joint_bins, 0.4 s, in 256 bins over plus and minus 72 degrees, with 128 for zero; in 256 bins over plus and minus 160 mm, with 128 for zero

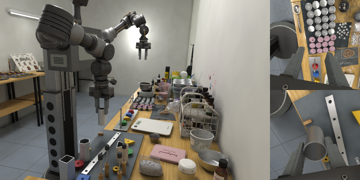R joints 101 47 -119 130 -69 -8 -97, 397 -308 151, 1 0 -100, 100 -6 1, 37. L joints 146 49 -131 129 -73 29 -118, 398 350 371, 0 0 -100, 98 -18 0, 40. Torso joints 759. Base. Camera 803 -1037 461, -31 92 -24, 95 32 4

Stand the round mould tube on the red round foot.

129 100 134 128 129 133 156 0 129 128 128 129 128 128 129 92 127 128 128 128
